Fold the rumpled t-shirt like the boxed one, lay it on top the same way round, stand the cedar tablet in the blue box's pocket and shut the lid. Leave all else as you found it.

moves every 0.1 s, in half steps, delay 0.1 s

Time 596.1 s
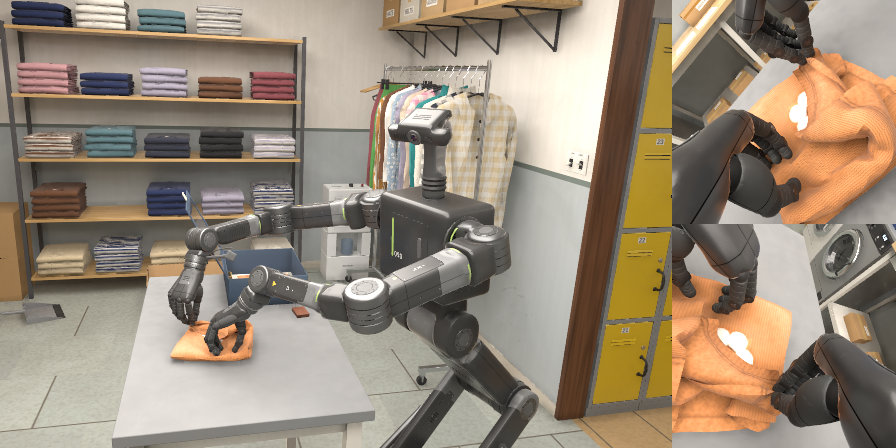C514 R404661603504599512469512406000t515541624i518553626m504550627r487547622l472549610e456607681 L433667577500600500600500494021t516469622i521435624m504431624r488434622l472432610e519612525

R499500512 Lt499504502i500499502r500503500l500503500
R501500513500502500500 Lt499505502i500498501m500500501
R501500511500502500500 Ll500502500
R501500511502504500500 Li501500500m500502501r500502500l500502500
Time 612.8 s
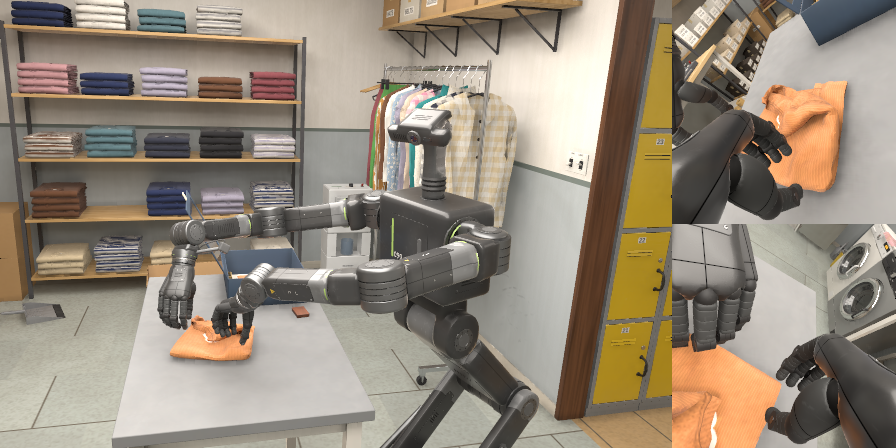C514 R406650578501600509494509401033t515523624i521571625m504571625r487572622l472574610e451604659 L441656571493600507565510425034t515477624i521429625m504429625r488429622l472427610e525595511

R506524468493502502500 L502512500493520496500
R505524472493502502500 L500514500493518496500
R503526478492502500500 L500514500493518494500
R503526486494500501500 L502514500493514494500
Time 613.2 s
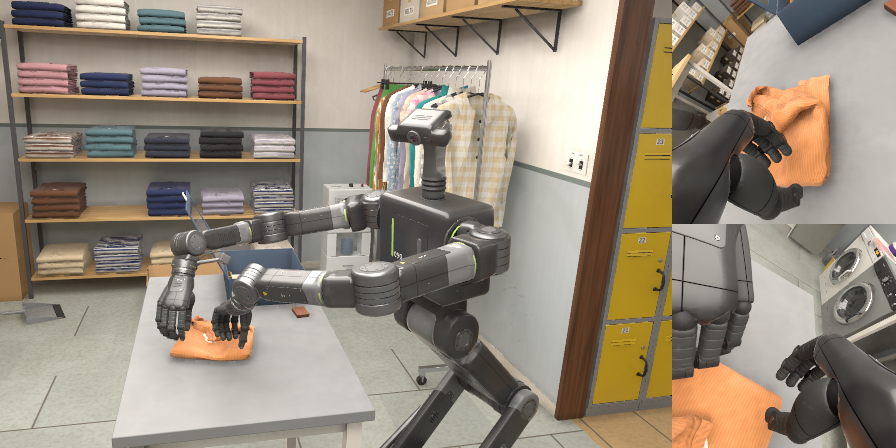C514 R406655572500600504492504400033t515523624i521571625m504571625r487572622l472574610e452607656 L441658571497600503555504417034t515477624i521429625m504429625r488429622l472427610e522598515

R503524495496500501500 L502512500495512497500
R504520499498500501500 L504512501
R504520501 L504514501
R502518500 L502514499
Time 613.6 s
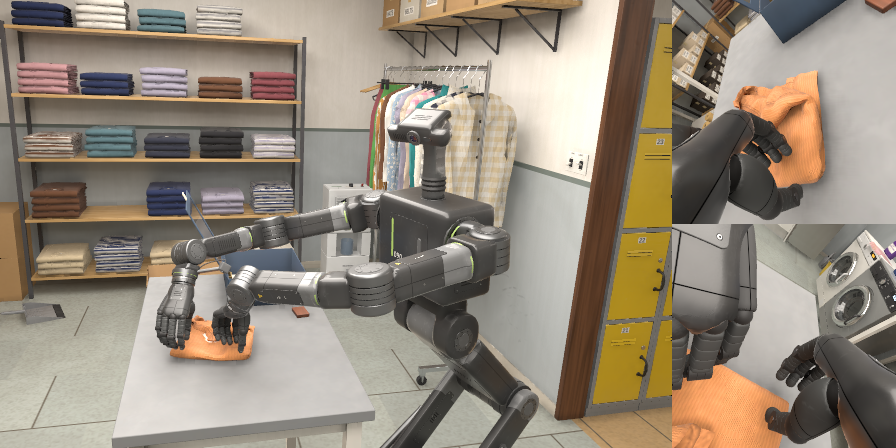C514 R406660571500600501492501400033t515523624i521571625m504571625r487572622l472574610e453611656 L441661572500600500549500413034t515477624i521429625m504429625r488429622l472427610e520600518

R502518499 L502514499
R502518499 L502512499
R504516499 L502510499
L502506499
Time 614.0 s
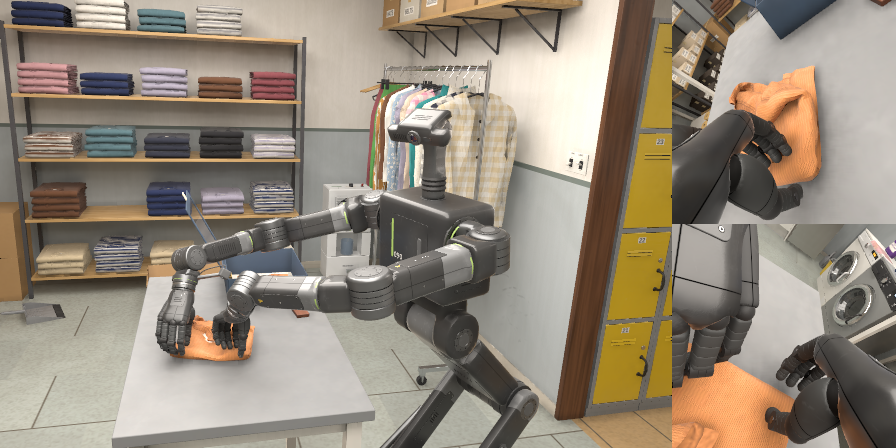C514 R406664571500600501492501400033t515523624i521571625m504571625r487572622l472574610e453613655 L441664571500600500549500413034t515477624i521429625m504429625r488429622l472427610e520602519

hold
R502498500
R502498500
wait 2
L504500501
R504500499 L504502501
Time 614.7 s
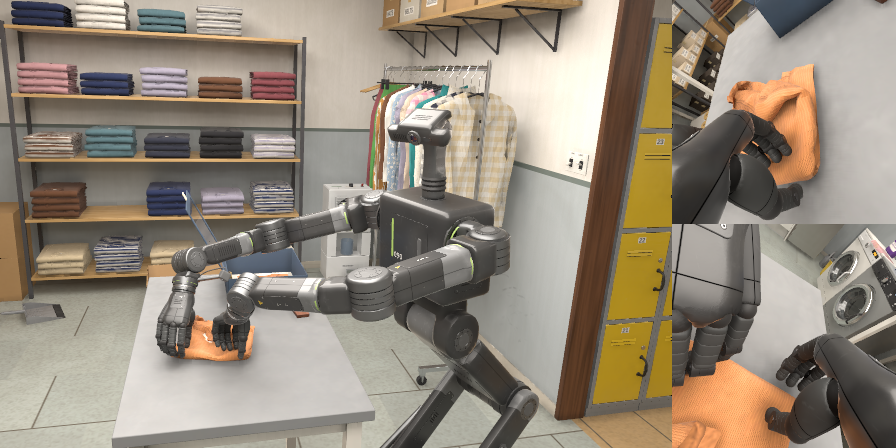C514 R406665571500600501492501400033t515523624i521571625m504571625r487572622l472574610e453613655 L440665571500600500549500413034t515477624i521429625m504429625r488429622l472427610e520603519

R504502499 L504504501
R502504499 L502504499
R502504500 L502504499
R502504500 L502504499
